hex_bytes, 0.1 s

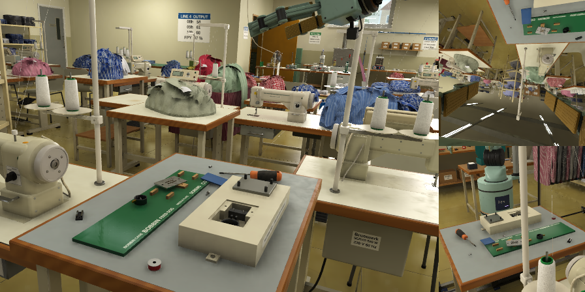R 129 -36 971, -73 35 58, -62 2 -79, 176. Base. Camera 417, 2 28 96, 100 -5 0

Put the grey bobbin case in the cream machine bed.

80080080080080080000080081D800
